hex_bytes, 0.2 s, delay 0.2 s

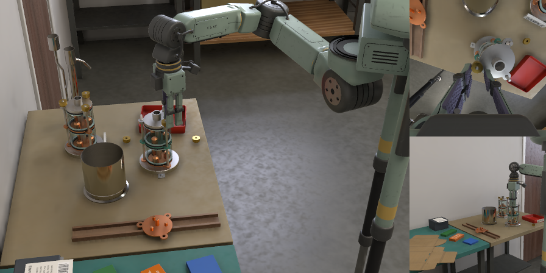R -92 856 1332, 0 100 0, -50 0 87, 26. Base. Camera 1026, 0 57 82, 100 0 0

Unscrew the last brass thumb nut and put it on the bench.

8C87F87FC80180C800C94800800800
